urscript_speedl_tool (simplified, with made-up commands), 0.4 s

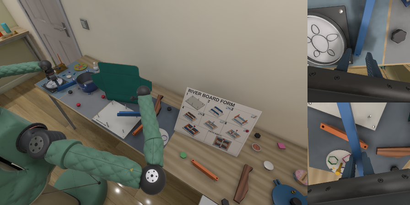R -67 887 683, 1 100 0, 2 0 100, 17. L -915 958 1088, 0 100 1, 64 0 -77, 36. Base. Camera 1039, -1 75 66, 100 1 0

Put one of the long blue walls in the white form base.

right: speedl(in_tool([0.121, 0.078, -0.001, -0.01, 0.02, 0.72]), a=5)
right: rq_move(255)
left: speedl(in_tool([0.000, -0.001, 0.000, 0.00, 0.00, 0.00]), a=5)
left: rq_move(171)
set_base([0.000, 0.000, 0.000])
